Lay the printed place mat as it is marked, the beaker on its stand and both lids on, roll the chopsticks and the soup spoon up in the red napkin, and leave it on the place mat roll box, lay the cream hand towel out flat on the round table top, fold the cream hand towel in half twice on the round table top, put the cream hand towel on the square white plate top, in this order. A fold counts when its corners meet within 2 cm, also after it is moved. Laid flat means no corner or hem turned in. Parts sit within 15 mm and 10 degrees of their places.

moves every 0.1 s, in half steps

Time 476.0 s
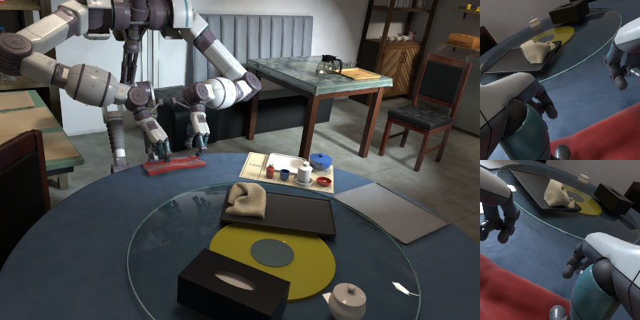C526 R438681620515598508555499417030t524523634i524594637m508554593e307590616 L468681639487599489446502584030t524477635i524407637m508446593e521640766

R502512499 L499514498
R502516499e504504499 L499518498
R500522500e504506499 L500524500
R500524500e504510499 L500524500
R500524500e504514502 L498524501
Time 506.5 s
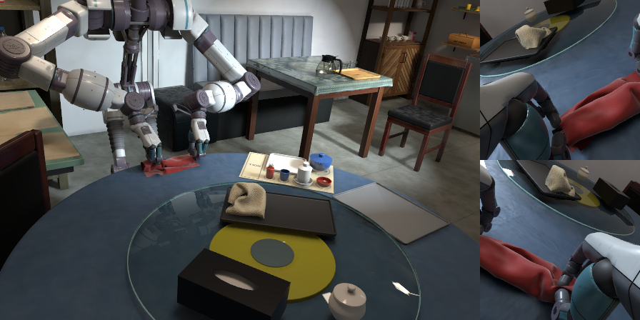C526 R429689624509600504555498416000t524548634i527568636m509556579e305593617 L468691649487599492448500586000t525458634i528429634m509445579e520643775

R497502502
hold
hold
hold
hold
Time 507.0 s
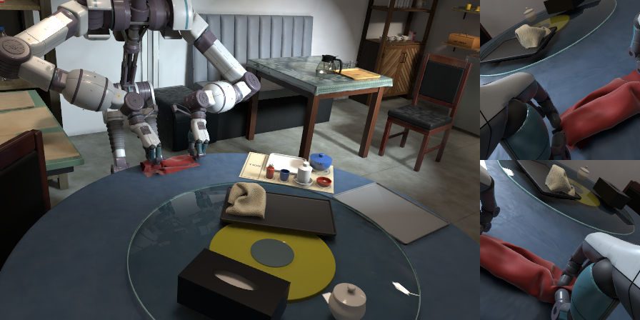C526 R428689625509600504555498416000t524548634i527568636m509556579e304593617 L468692649487599492448500586000t525458634i528429634m509445579e520643776

hold
hold
hold
hold
hold
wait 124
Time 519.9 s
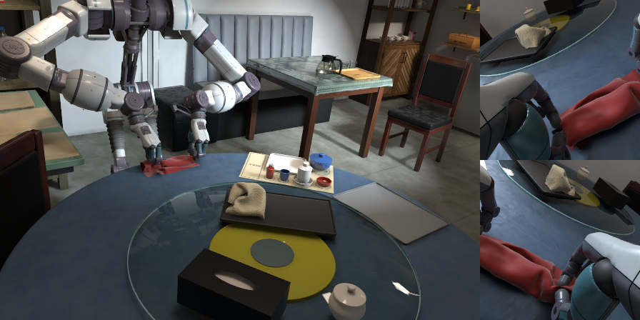C526 R428689625509600504555498416000t524548634i527568636m509556579e304593617 L468692649487599492448500586000t525458634i528429634m509445579e520643776

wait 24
R502500499
R503500498 L502500499
R506500494 L502500496
R506498491 L504502495
R507498488 L503502493
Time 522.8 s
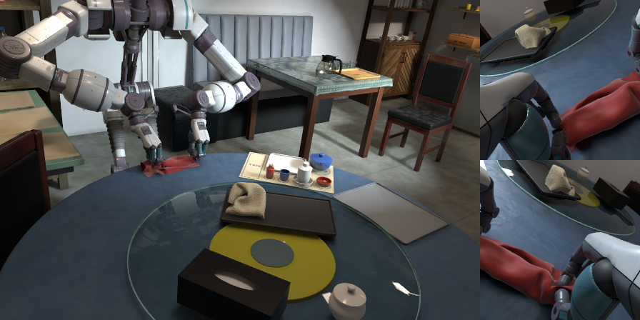C526 R429689623509600504555498416000t524548634i527568636m509556579e305593617 L468692648487599492448500586000t525458634i528429634m509445579e520643775

R508498487 L505502492
R508498487 L505502492
R508498487 L506502494
R508498487 L506502494
R510498486e508490495 L505500492
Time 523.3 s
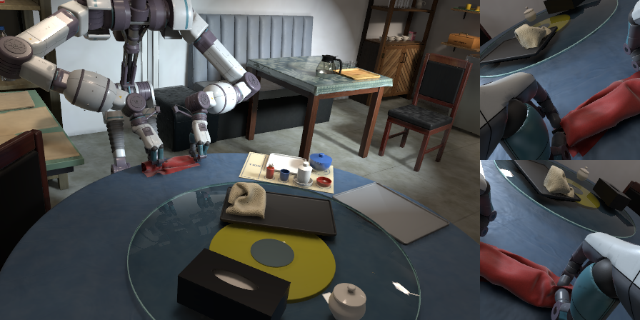C526 R431689620509600504555498416000t524548634i527568636m509556579e306593617 L470692647487599492448500586000t525458634i528429634m509445579e520643774

R509500485503500501500 L506500491
R509500485 L506500491
R509500485504500502500 L506502491
R510498486504500502500 L503502491
R512498485504500502500 L505500492
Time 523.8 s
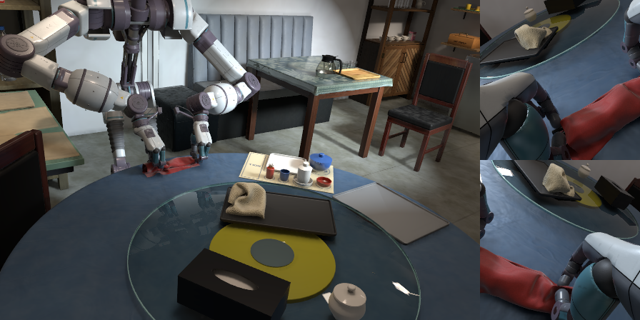C526 R434689617508599506555501416000t524548634i527568636m509556579e309590615 L471692644487599492448500586000t525458634i528429634m509445579e520643773

R512502485504500502500 L505500492
R511500483505500504500 L506500491
R509502485505500504500 L505502490
R509502485505500504500 L506500491
R508504487505500504500 L506500491
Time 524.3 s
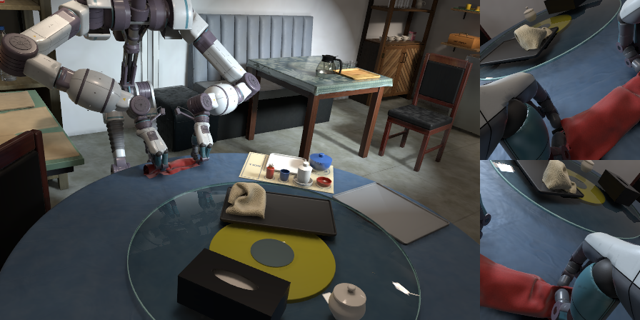C526 R436689613505599510555506416000t524548634i527568636m509556579e313589614 L472693642487599492448500586000t525458634i528429634m509445579e520643772

R509502485505500504500e517488494 L506500491
R510502486505500504500e517488494 L505502492
R510502486505500504500e516490495 L505500492
R508504487507500503500e514494496 L506500491
R508504487505500504500e514494496 L506500491
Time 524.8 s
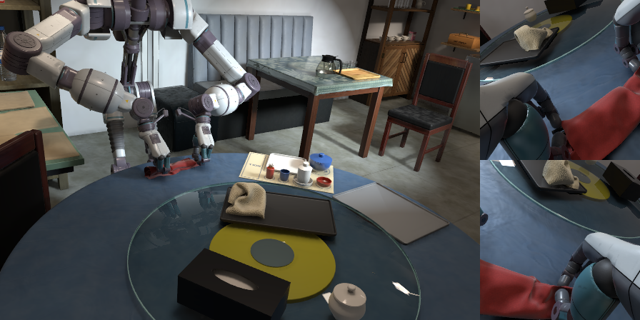C526 R438690610502599515554512417000t524548634i527568636m509556579e317587613 L474693640487599492448500586000t525458634i528429634m509445579e520643770

R507504486504500502500e515496497 L506502494
R508504487 L506502494
R507504488503500501500 L504502495
R505506492 L501502494
R505504492 L503502493
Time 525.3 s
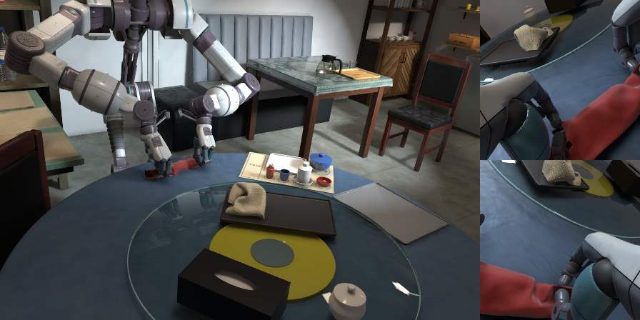C526 R440691607500598518554515417000t524548634i527568636m509556579e320586612 L475693638487599492448500586000t525458634i528429634m509445579e520643769

R505506492 L504502495
R504506495 L502502496
R502504496
R502502499 L501502497
R502500499
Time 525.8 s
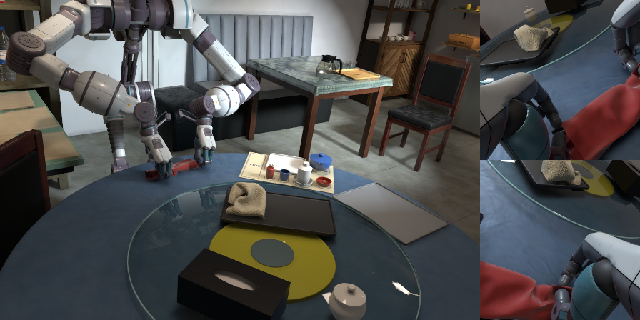C526 R441692606500598518554515417000t524548634i527568636m509556579e320587612 L476694637487599492448500586000t525458634i528429634m509445579e519643769

hold
hold
hold
hold
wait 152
R500498500 L500498500
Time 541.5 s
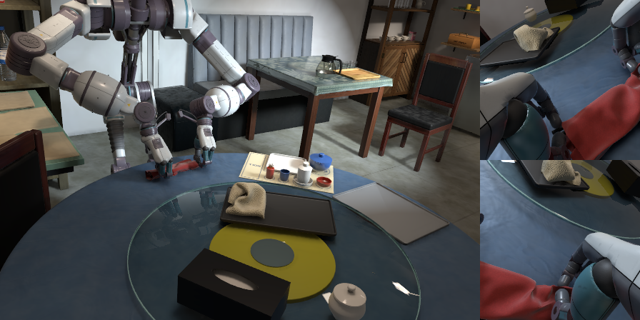C526 R441692606501598518554515417000t524548634i527568636m509556579e320587612 L476694637487599492448500586000t525458634i528429634m509445579e519643769

R498496504497500499500 L499496503
R497492507 L499492503
R494490509496500498500 L498490504
R492486510495500496500 L497486502
R490486514495500496500 L498484504e508492497
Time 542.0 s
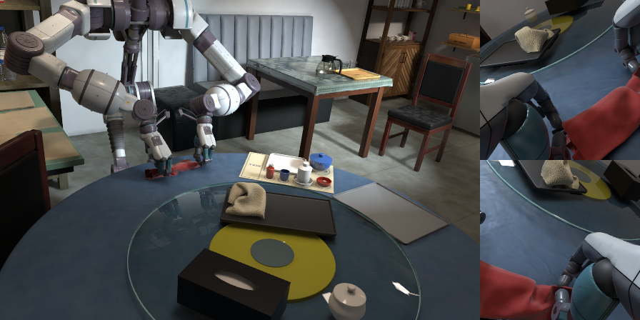C526 R440690607502599515554512417000t524548634i527568636m509556579e318587613 L475692638487599492448500586000t525458634i528429634m509445579e520642769

R491486515495500496500 L498484504e509490496
R490486514493500497500 L498484504
R490486514493500497500e485494503 L498484504
R489486517495500496500e485494503 L497484507
R489486517495500496500 L494486509
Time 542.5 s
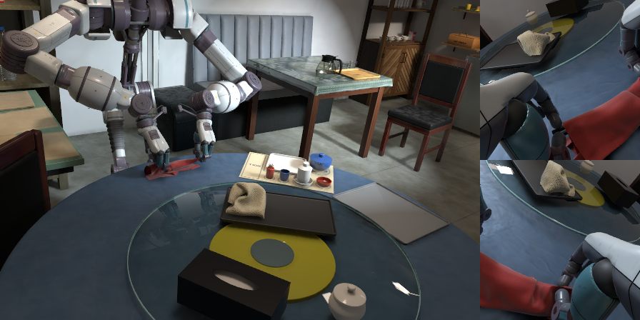C526 R438686611505599510555506416000t524548634i527568636m509556579e314586614 L475688639487599492448500586000t524458634i528430634m509445579e521640769

R487490520496500498500 L492490513
R487488520496500498500 L492488513
R485490521496500498500 L490490514
R485492521 L490492514
R487496520497500499500 L490496514
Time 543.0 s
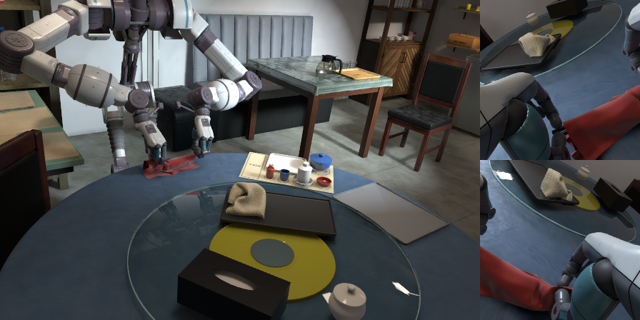C526 R434683616508599507555501416000t524548634i527568636m509556579e309587615 L472685642487599492448500586000t524458634i528430634m509445579e522640771

R487498520499500498500 L491498515
R488502518499500498500e489500502 L489502517
R488504518 L489504517
R489506519 L489508517
R488506518 L491508515
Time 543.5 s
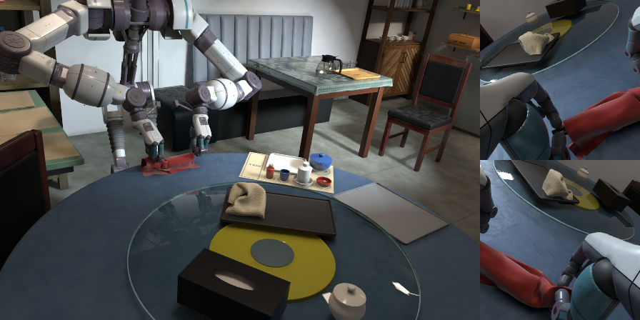C526 R431684621509599506555500416000t524548634i527568636m509556579e306588616 L470685646487599492448500586000t524458634i528430634m509445579e522641773

R489506517 L490508514
R489506517 L492506513
R491508515 L492510513
R492510513 L493512512
R494512509 L492514510
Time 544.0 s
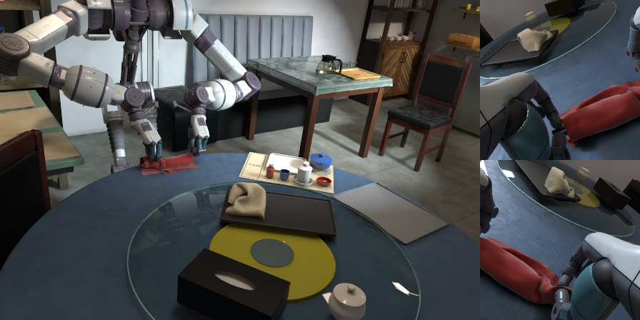C526 R429686625508599506555500416000t524548634i527568636m509556579e304590617 L468688650487599492448500586000t525458634i528430634m509445579e521642776

R495514508 L494514506e499500503
R494514506 L496516505e499500503
R494514506 L498516504e498500504
R496514505 L496516505
R497514507 L496514505
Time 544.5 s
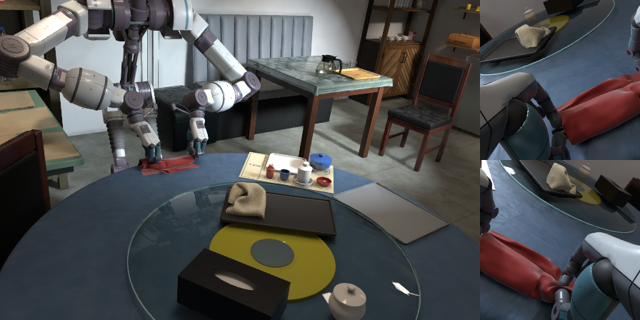C526 R427689626508599506555500416000t524548634i527568636m509556579e304592617 L467692651487599492448500586000t524458634i528430634m509445579e520643777

R497512507 L498514504
R498508504 L499510503
hold
L498502501
hold
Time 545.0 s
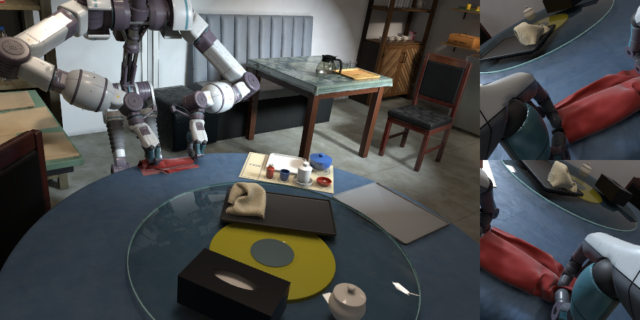C526 R427691627508599506555500416000t524548634i527568636m509556579e304593618 L466694652487599492448500586000t524458634i528430634m509445579e520643778

hold
hold
hold
hold
hold
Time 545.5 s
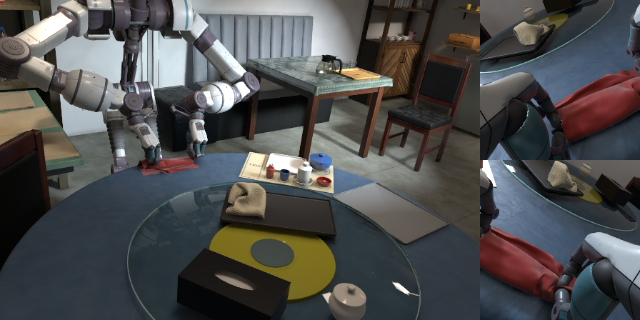C526 R427691627508599506555500416000t524548634i527568636m509556579e304594618 L466694652487599492448500586000t524458634i528430634m509445579e520643778

hold
hold
hold
hold
hold
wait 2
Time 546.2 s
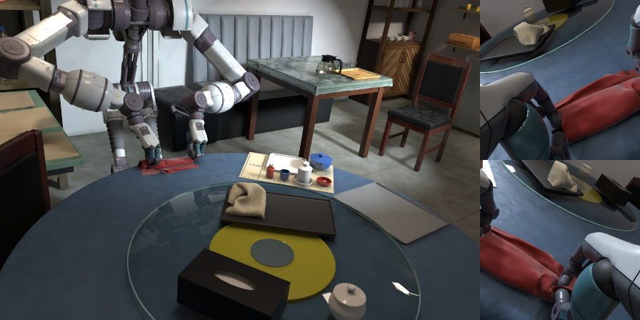C526 R427691627508599506555500416000t524548634i527568636m509556579e304593618 L466694652487599492448500586000t524458634i528430634m509445579e520643778

hold
hold
hold
hold
hold
hold
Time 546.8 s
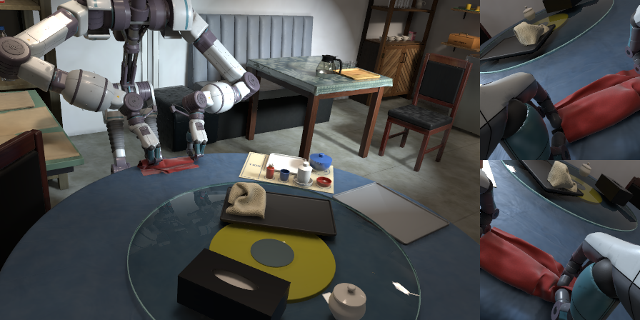C526 R427691627508599506555500416000t524548634i527568636m509556579e304593618 L466694652487599492448500586000t524458634i528430634m509445579e520643778

hold
hold
hold
hold
hold
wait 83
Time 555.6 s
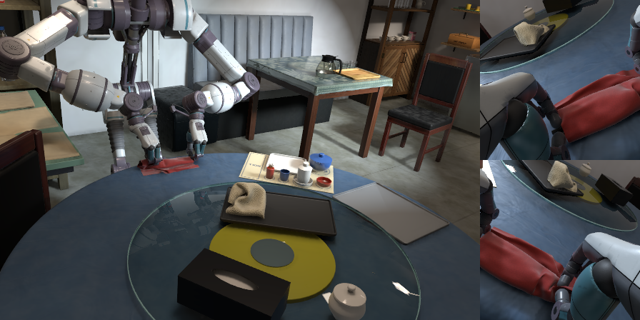C526 R427691627508599506555500416000t524548634i527568636m509556579e304593618 L466694652487599492448500586000t524458634i528430634m509445579e520643778

hold
hold
hold
hold
hold
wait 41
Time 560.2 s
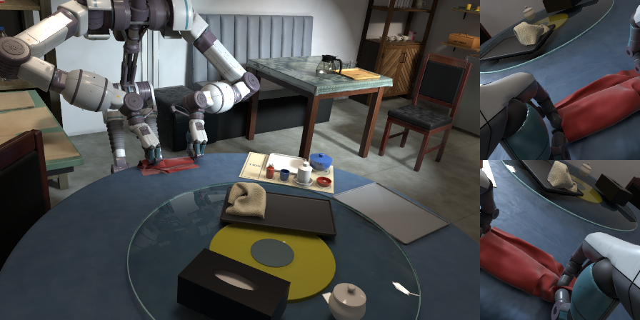C526 R427691627508599506555500416000t524548634i527568636m509556579e304593618 L466694652487599492448500586000t524458634i528430634m509445579e520643778

hold
hold
hold
hold
hold
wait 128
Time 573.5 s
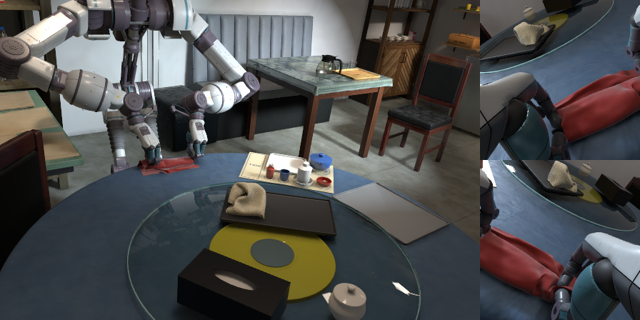C526 R427691627508599506555500416000t524548634i527568636m509556579e304593618 L466694652487599492448500586000t524458634i528430634m509445579e520643778

hold
Rt500505497i501494497m500500501 Lt500495498
Rt500499498i500500498m500499505 Lt500500498i499498500m500500505
Rt500492499i499508499m500499510 Lt500505500i499492501m500500507
Rt500489500i499511499m500501509 Lt500508501i498490501m500502510
Ri499510500m500501506 Lt500507501i499492501m500501509
Lt500503500
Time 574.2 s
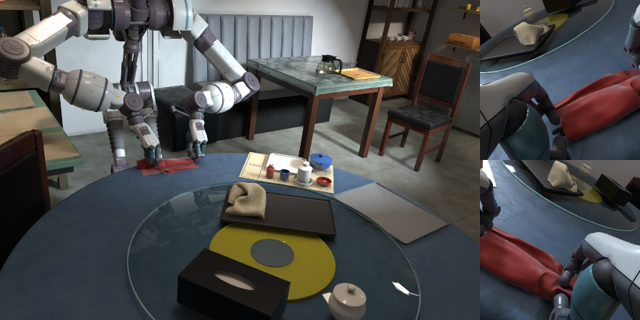C526 R427691627508599506555500416008t524538633i526578635m509556589e304593618 L466694652487599492448500586010t524464634i526420635m509447590e520643778

Ri500501500m500499504
hold
Rm500499502
hold
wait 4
R500498500 L504498502
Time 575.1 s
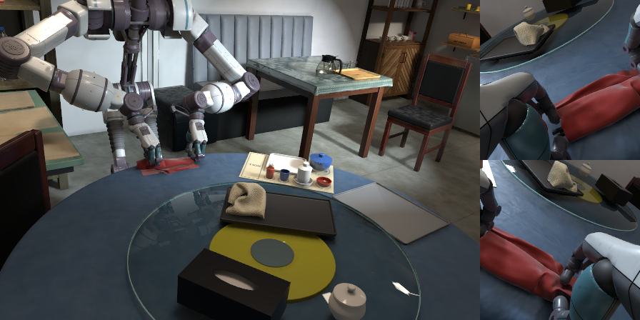C526 R427691627508599506555500416009t524537633i526579635m509554593e304593618 L466694652487599492448500586011t524465633i526419635m509446592e520643778

R500496500 L508498505
R501490502e502490496 L513494508
R504484502e504488495 L515492512t500501500i500499500
R504478502e502488496 L518484512t500505500i499495500
R504476499t500498500i499502500e501488497 L515480509t500508501i499492500
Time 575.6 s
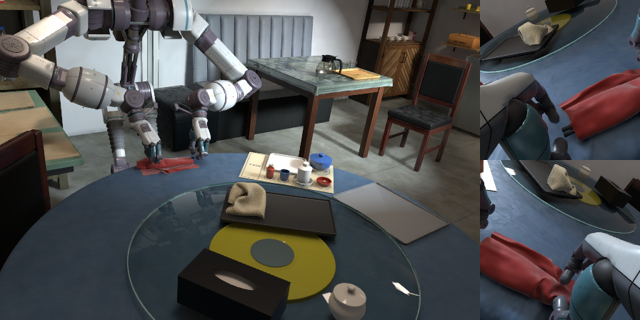C526 R427687627508599506555500416009t524537633i526579635m509554593e304592617 L470691654487599492448500586016t524467633i525416635m509446592e522641781

R503474498t500495500i499506500e501486497 L509470503t500510501i499490500
R504474495t500491501i499509500e501484497 L506462498t500508501i499492501
R506472494t500490500i499510500e499484496 L506460494i499496501
R508470490t500499499i500501500e499484496 L503462491t500500499i500500499
R511476488501500497500t500499499i500501500e501486497 L500468481502504499500t499502503i499498503
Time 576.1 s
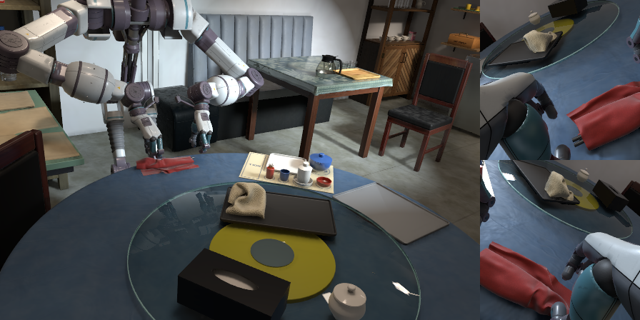C526 R429680626508599506555500416022t524528633i525588635m509554593e304588616 L471682653487599492448500586029t524476634i524408636m509446592e524638779

R518478484502500496500t500497500i499503500 L499470472502506499500t498506509i499498507
R525486479506500494500t499492506i498508505 L496478462501508497500t496509514i497491514
R530490476505500492500t496490512i497509511 L496484457501510497500t498508514i498494514
R530492476505500492500t496490515i497508514 L498486456501512497500t500506509i499496509
R528492477505500492500t499492513i499505513 L500484460502510499500t503503504i500496504
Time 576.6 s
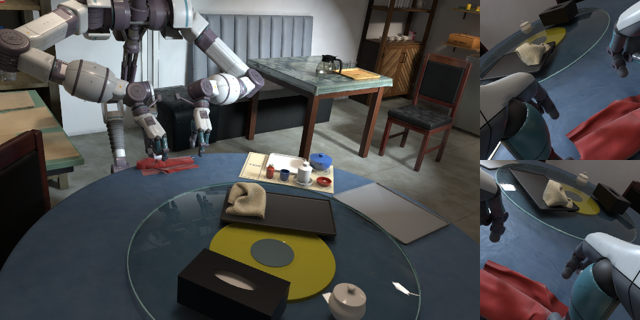C526 R436677621514599509555500416041t520516647i521601649m509554593e306586616 L470677643489599494456500590045t522488652i521398653m509446592e524637770

R521494481503500493500t502494508 L496488469502508499500
R513498491502500496500i500504504 L499492479t501501501
R507498496t503498501 L499496491499502498500t500502501
Lt498501500
Rt501499500
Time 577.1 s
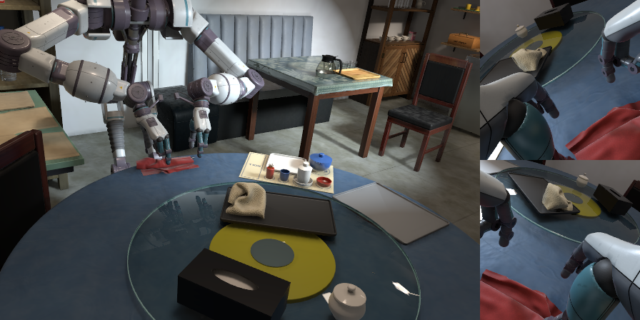C526 R438676619516598511555500416048t524511653i521606655m509554593e307586615 L470676640489599495458500591048t522489653i521395654m509446592e524636765

Rt497499500
hold
Lt499501500i500499500m500500501
Lt499506501i502492501m499498514
Lt500515501i505486502m498483541
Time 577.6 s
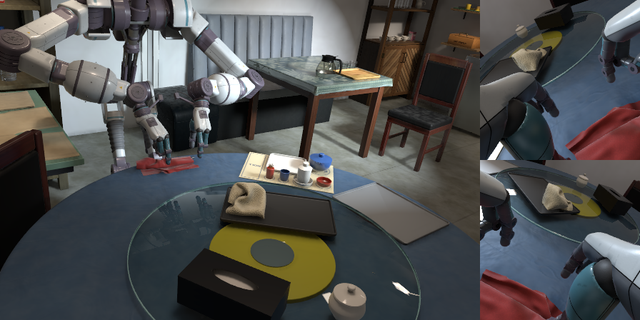C526 R438676619516598511555500416049t521511653i521606655m509554593e307586615 L470676640489599495458500591055t521493654i522389655m508446602e524636765

Lt500520499i507480499m497447556
Lt500517498i506488499m498431544
Lt500510498i504491498m499451518
Lm500476501
Lm500488499
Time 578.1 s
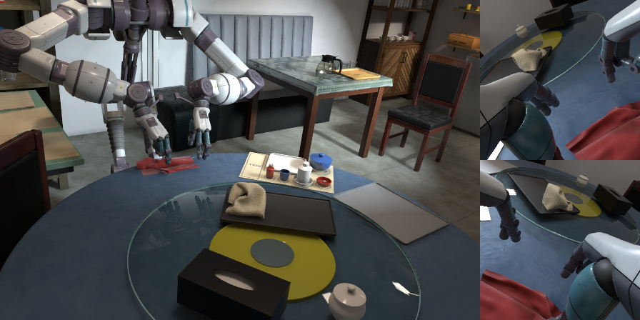C526 R438676619516598511555500416049t521511653i521606655m509554593e307586615 L470676640489599495458500591119t521513652i530371654m506377654e524636765

hold
hold
hold
Rt500499500i500501500m500500501
Rt500494501i502507501m499501514
Rt500486501i505512501m498514539
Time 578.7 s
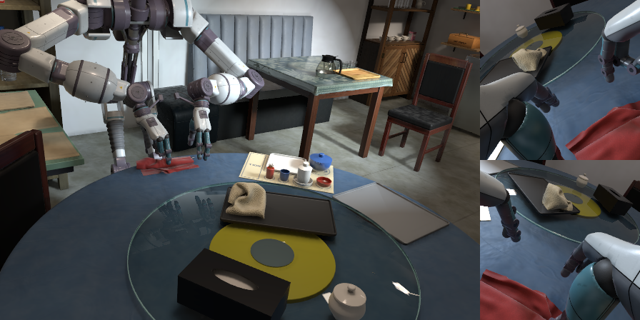C526 R438676619516598511555500416055t521506654i522611656m508554602e307586615 L470676640489599495458500591119t521513652i530371654m505370654e524636765

Rt500482500i507519499m497549555
Rt500483498i506513499m498565545
Ri504511498m499552520
Rm500527502
Rm500515499
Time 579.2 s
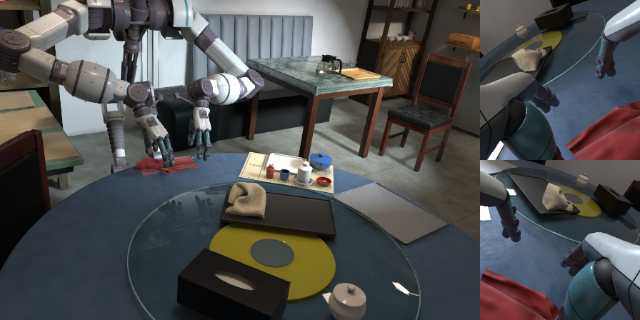C526 R438676619516598511555500416118t521487652i530628654m506623654e307586615 L470676640489599495458500591119t521513652i530371654m505370654e524636765

hold
R498500501t500503501i500496501m500493500 Lt500493501i500503501m500504500
R497500502499500498500t500506502i500493501m500488500 L498502501t500489501i500506501m500507500
R495502503t500509501i500491500m500489500 L495502503t500487501i500509501m500510500
R493502507499500498500t500511501i500495499m500492500e494498502 L492502505497500499500t500489500i500510500m500511500
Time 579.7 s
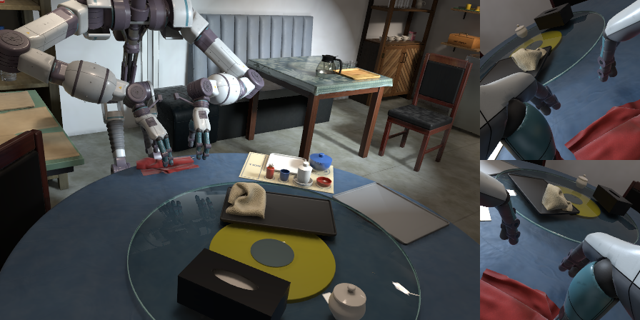C526 R438676619517598510555499416101t521495654i530617656m506617655e306587616 L470676640489599495458500591101t521501653i530379655m506379654e524637765

R491500508496500498500t500510500i500497498m500491500 L490500507t500489500i500510500m500511500
R490500507t500509500i500496499m500490500 L489502509496498498500t500489500i500510500m500511500
R488504508496500498500t500509500i500493500m500490500 L489502509t500489500i500510500m500511500e501502502
R488502508t500509500i500491500m500489500 L488504508t500489500i500510500m500511500
R488502510496500498500t500509500i500490500m500489500 L492502505499500498500t500490500i500510500m500511500
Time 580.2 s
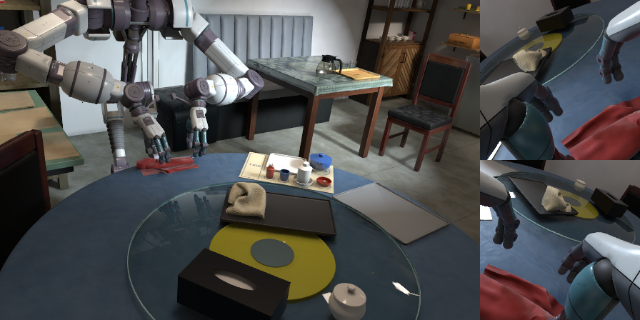C526 R435677621519598507555496416073t521510654i530607655m506601655e303588617 L467676642491599492458503591067t521484653i530396655m506397654e524637767

R489500509t500508500i500490500m500489500 L491502508496498498500t500491500i500511500m500510500
R488504510496500498500t500508500i500490500m500495500 L489504509496498498500t500492500i500511500m500510500
R489502509t500508500i500489500m500495500 L488504510t500493500i500511500m500510500
R489502509496500498500t500509500i500495500 L488502508498500497500t500500499i500502500m500501500
R490502507496500498500t500503500i500495500 L490502507t500502500i500502500m500500501
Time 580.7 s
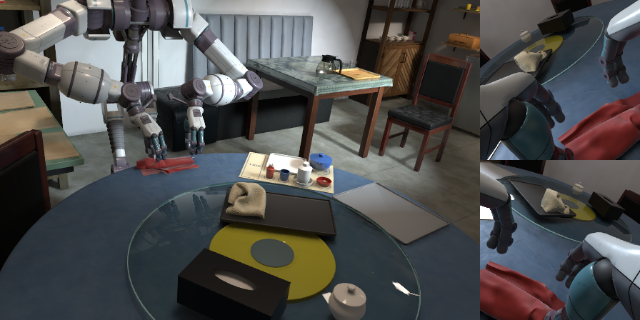C526 R432677623521598504555492417049t521522654i530594655m506591655e300590618 L465677644493599490457507590046t521475653i530409655m506408654e522639768

R489502509496500498500t500503500i500497500 L491504508496498498500t500499500i500502500m500502500
R489500509t500502499e492500503 L491504508t500500501m500501499
R489502509496500498500t500506499i500496499m500498499e492500503 L489504509497498499500t500495499i500505499m500502499
R488502508t500501500i500499500m500499500 L488502508496500498500t500498500i500501500m500502500
R488502510496500498500t500501500m500501500 L488502508t500498500i500501500m500500501
